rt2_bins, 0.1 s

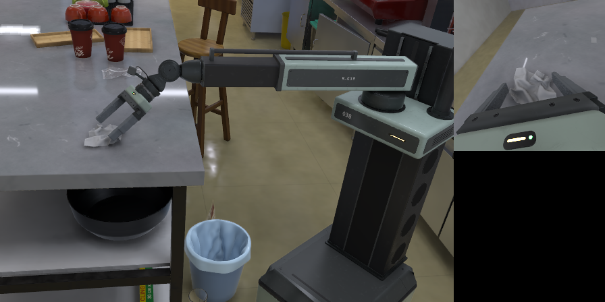R 862 -457 1053, 78 -18 -60, -23 -97 -1, 110. Camera 1538 713 1787, -62 -60 -52, -73 68 8

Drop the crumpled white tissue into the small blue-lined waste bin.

0 128 128 125 128 132 128 93
